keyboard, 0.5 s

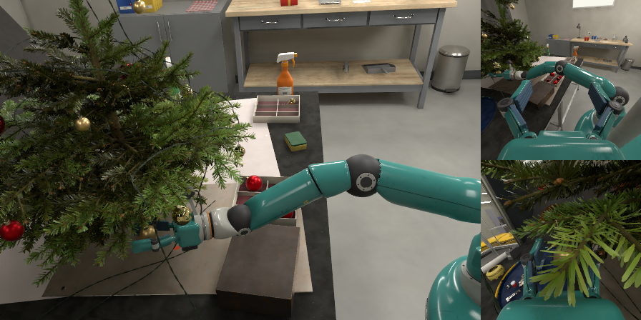R -272 606 579, -97 -8 -24, -25 23 94, 59. L 313 391 329, -28 7 96, 96 5 28, 96. Camera 1690, -4 58 81, 100 8 0

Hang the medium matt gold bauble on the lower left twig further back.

R> d38 f44 w4
